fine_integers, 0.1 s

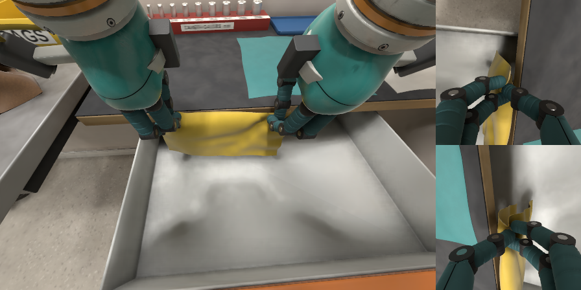R 336 -117 853, 33 -1 -94, -94 0 -33, 0, tips 0 0 141, 12 11 144, -12 3 146. L 345 62 861, 32 0 -95, 95 2 32, 0, tips 0 0 144, 12 -11 144, -12 -3 146. Base. Head -4 58. Camera 177 -5 1028, 53 -4 -85, -7 -100 0
33632,-11698,85312,-20378,20503,-3551,0,0,-16,14101,1151,1104,14442,-1151,310,14565,34466,6179,86102,20267,20622,3304,0,0,-10,14360,1152,-1100,14387,-1152,-260,14621,0,0,0,-703,10103

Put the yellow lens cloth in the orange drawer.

33152,-11764,83821,-20234,20355,-3817,0,0,2118,12659,1152,-989,13420,-1151,-1959,13186,33993,6213,84611,20106,20463,3530,55,0,-2771,12281,1152,616,13557,-1151,2306,13055,-5,-1,0,-696,10081
